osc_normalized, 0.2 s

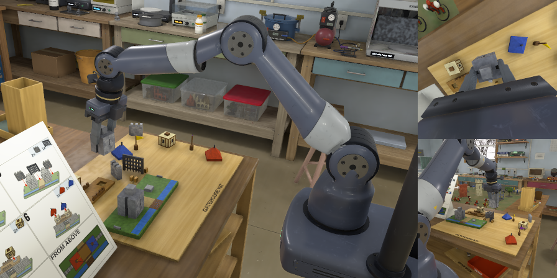R 708 56 122, 20 -3 -98, -15 -99 0, 47. Base. Camera 119 879 622, 29 -85 -45, -93 -35 7

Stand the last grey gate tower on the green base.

[-0.265, 0.076, 0.072, 0.000, -0.003, 0.080, 0.26, 0.000, 0.000, 0.000]
